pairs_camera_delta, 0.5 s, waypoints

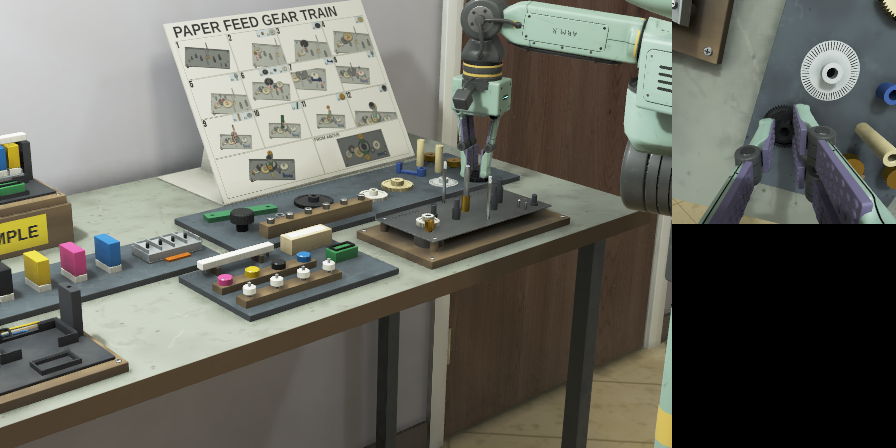R 234 -97 1854, -1 94 33, -85 -18 49, 15. Base. Camera 570, 1 -94 -34

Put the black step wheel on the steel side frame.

position x=-2 y=-27 z=-19 grip=-15
